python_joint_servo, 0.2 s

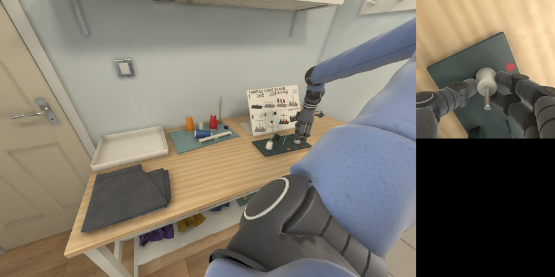R joints 31 130 -73 93 -54 31 -47, 154 -1009 836, -1 1 -100, -45 89 1, 19, tips 0 -22 177, 15 22 178, -15 16 177. Torso joints 489. Base. Head -52 33. Camera 106 -79 1325, 52 -65 -55, -78 -62 0
arm.servo_j([0.545, 2.264, -1.272, 1.632, -0.945, 0.538, -0.817])
arm.gripper.move(0.019)
arm.move_thumb(0.000, -0.022, 0.177)
arm.move_index(0.015, 0.022, 0.178)
arm.move_middle(-0.015, 0.016, 0.177)
torso.move(0.489)
base.move(0.000, 0.000, 0.000)
head.move(-0.901, 0.580)

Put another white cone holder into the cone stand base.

arm.servo_j([0.544, 2.266, -1.271, 1.631, -0.946, 0.540, -0.819])
arm.gripper.move(0.022)
arm.move_thumb(0.000, -0.024, 0.177)
arm.move_index(0.015, 0.024, 0.178)
arm.move_middle(-0.015, 0.018, 0.177)
head.move(-0.898, 0.580)
